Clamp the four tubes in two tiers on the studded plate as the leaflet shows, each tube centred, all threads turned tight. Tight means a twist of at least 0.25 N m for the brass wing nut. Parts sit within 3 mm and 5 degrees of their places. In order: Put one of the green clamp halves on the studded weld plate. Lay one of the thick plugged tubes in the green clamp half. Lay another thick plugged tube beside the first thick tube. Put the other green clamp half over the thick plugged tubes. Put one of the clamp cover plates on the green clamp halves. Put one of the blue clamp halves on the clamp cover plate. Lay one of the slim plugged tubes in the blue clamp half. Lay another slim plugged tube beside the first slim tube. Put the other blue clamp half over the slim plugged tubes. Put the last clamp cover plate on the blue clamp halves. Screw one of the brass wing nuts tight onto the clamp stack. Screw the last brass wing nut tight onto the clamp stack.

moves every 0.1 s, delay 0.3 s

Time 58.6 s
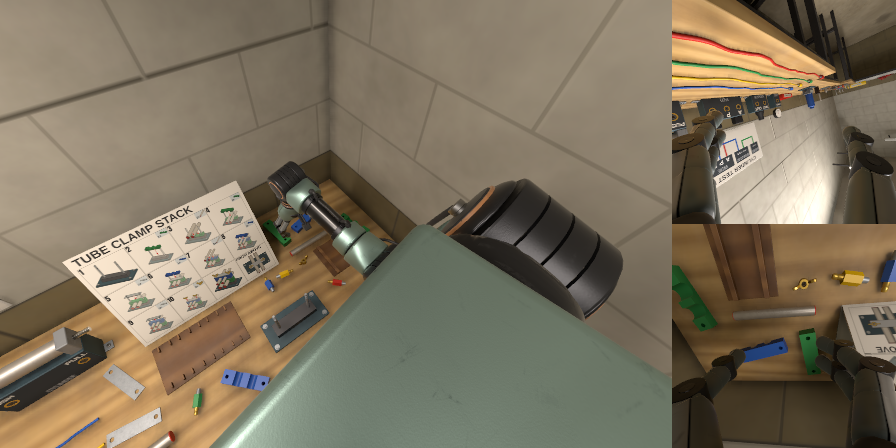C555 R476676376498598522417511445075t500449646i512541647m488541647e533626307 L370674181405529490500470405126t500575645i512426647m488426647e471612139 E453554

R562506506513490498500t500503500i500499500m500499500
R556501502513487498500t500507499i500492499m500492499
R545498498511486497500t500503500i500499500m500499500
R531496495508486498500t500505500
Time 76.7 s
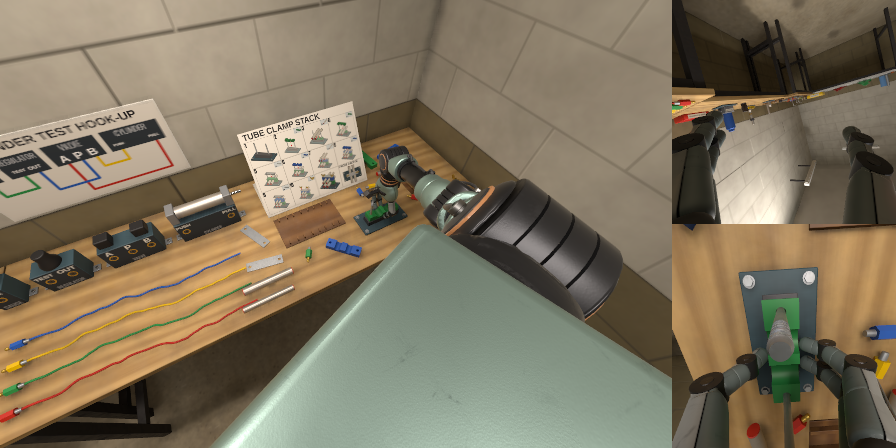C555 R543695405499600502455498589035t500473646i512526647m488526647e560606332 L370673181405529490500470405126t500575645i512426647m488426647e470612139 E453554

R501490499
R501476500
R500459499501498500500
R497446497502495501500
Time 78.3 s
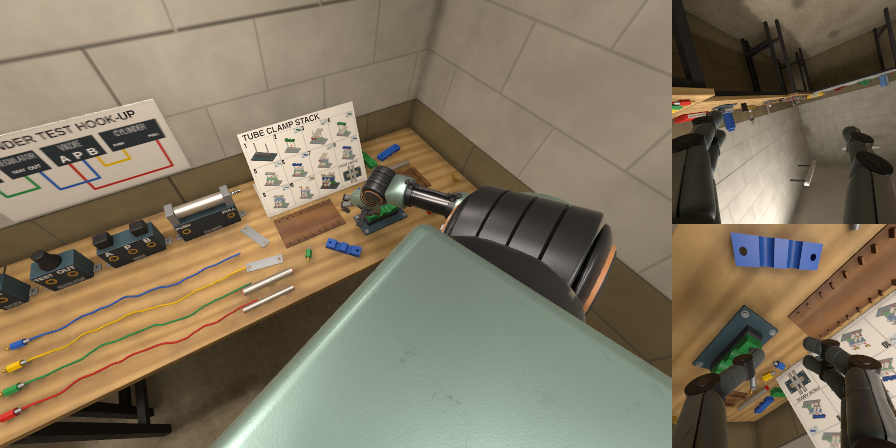C555 R518676388484589543404476512042t500470646i512529647m488529647e587602317 L369673181405529490500470405126t500575645i512426647m488426647e470612139 E453554

R466503476513471483500
R466502478509471480500
R466502479504471479500
R466503479500471478500
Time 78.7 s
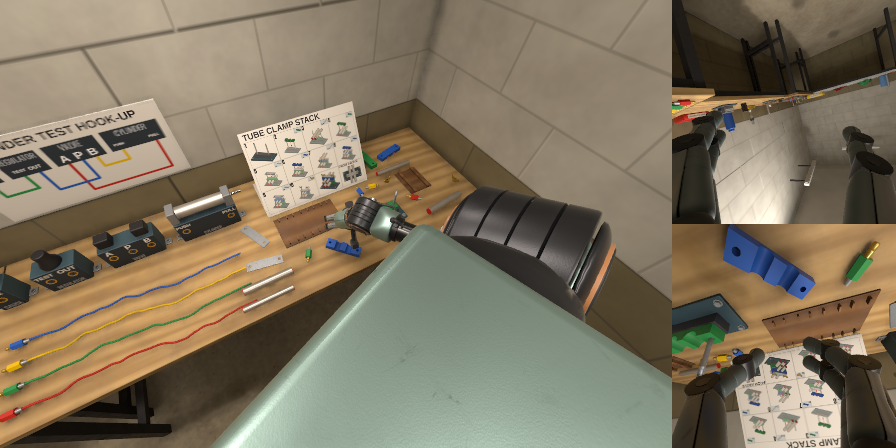C555 R504677379478580556405496469042t500470646i512529647m488529647e581615301 L370673182405529490500470405126t500575645i512426647m488426647e470612139 E453554

R467502480495471478500
R468502481491471478500
R469501482488471479500
R470501482487471481500
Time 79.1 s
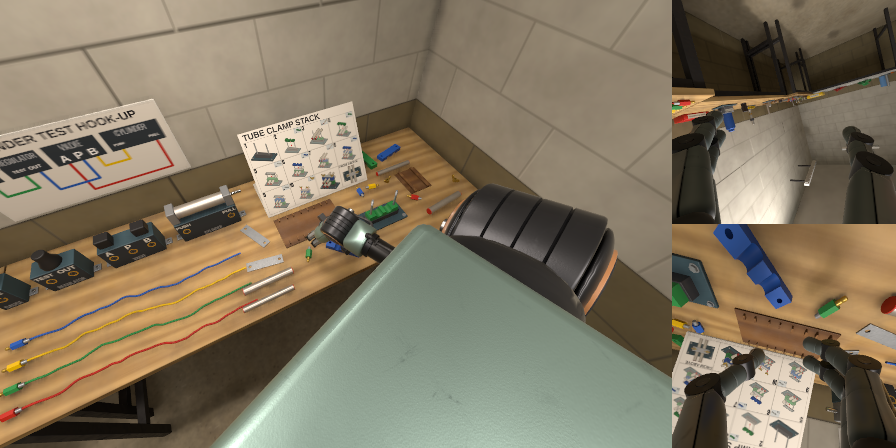C555 R491678370480583551428523435042t500470646i512529647m488529647e566626291 L370674182405529490500470405126t500575645i512426647m488426647e471612139 E453554

R470501482486470483500
R471502482485470485500
R470501482484469486500
R471501483483470488500
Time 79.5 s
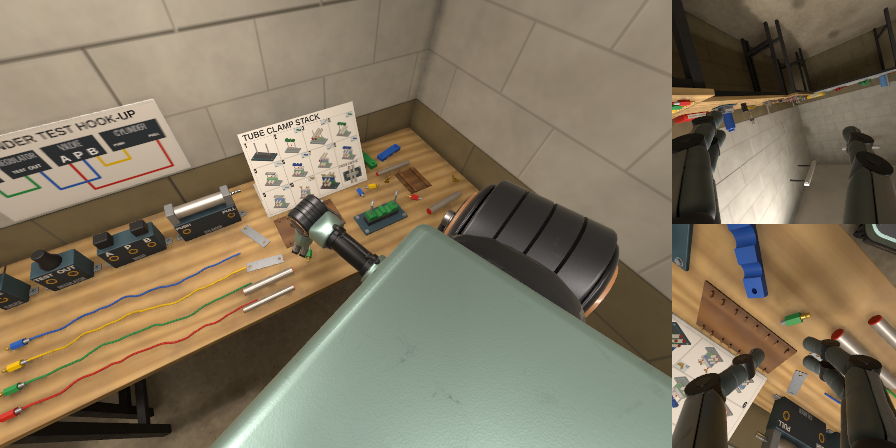C555 R478679363489595530467525409042t500470646i512529647m488529647e546630292 L370674182405529490500470405126t500575645i512426647m488426647e471612139 E453554

R471501483483469491500
R473502483483471493500
R477502485485475495500
R482500488488480497500
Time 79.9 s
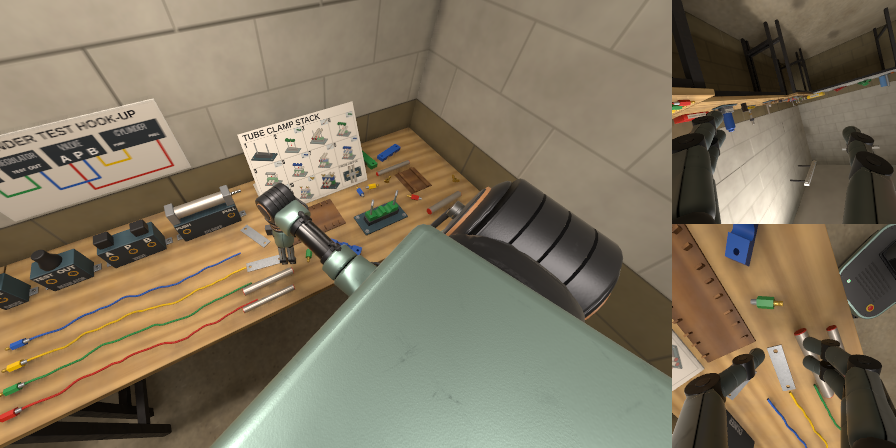C555 R466680355500600505513505401042t500470646i512529647m488529647e526629297 L370674182405529490500470405126t500575645i512426647m488426647e471612139 E453554

R490500493492487499500
R496499497
R500499499
hold
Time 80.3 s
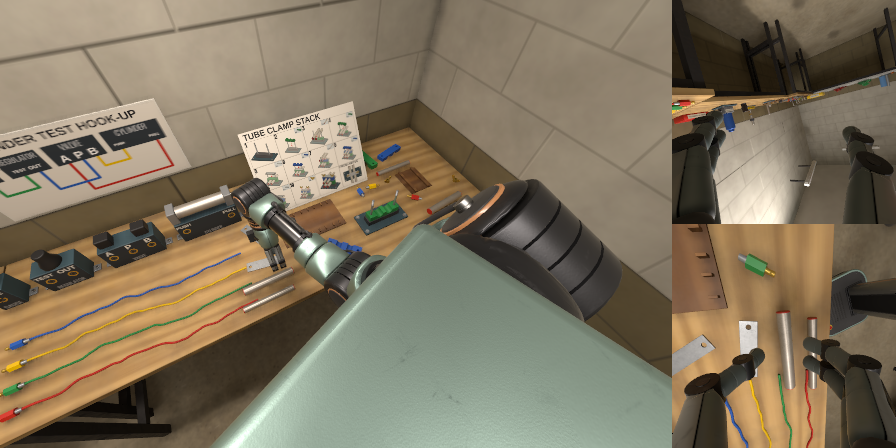C555 R457681349508599486544484412042t500470646i512529647m488529647e512623302 L370674181405529490500470405126t500575645i512426647m488426647e471612139 E453554

hold
hold
hold
R501501501
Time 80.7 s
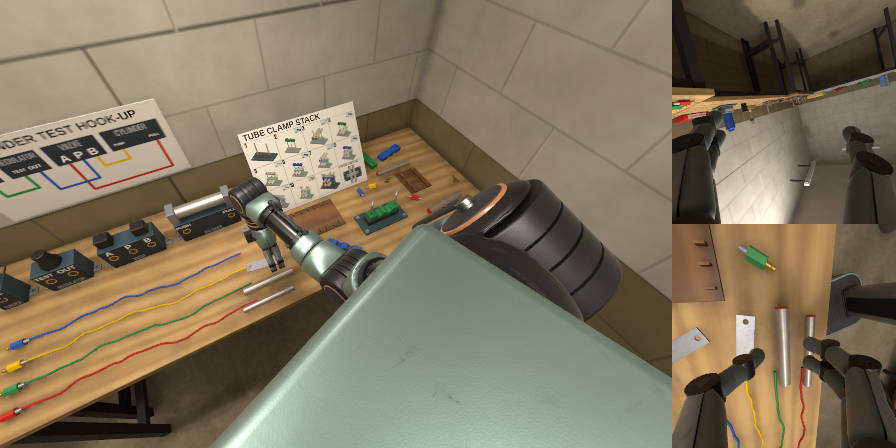C555 R456681348508599485546483413042t500470646i512529647m488529647e510622303 L370674181405529490500470405126t500575645i512426647m488426647e471612139 E453554

R502501501
hold
hold
hold
R501500499501508499500t500501500i500499500m500499500
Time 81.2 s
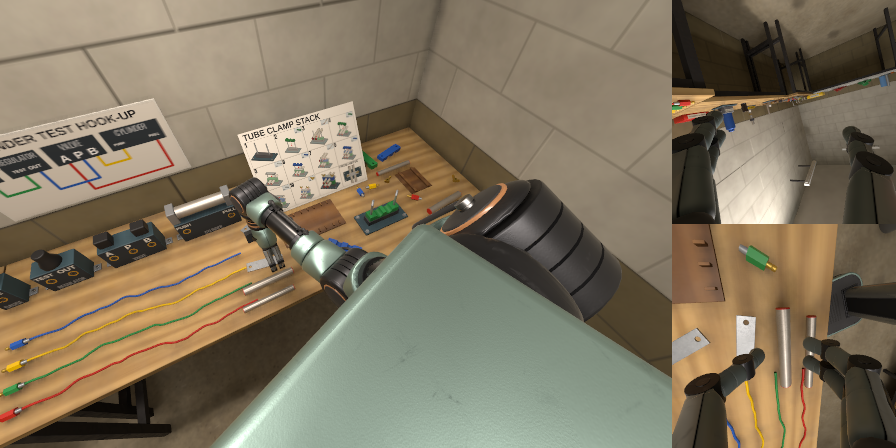C555 R457682349508599485546483413042t500470646i512529647m488529647e510622304 L370674181405529490500470405126t500575645i512426647m488426647e471612139 E453554

R501502499502517498500
R502503499503525497500
R502504499504531497500t500501500
R502504499504534496500
R502505499504535496500
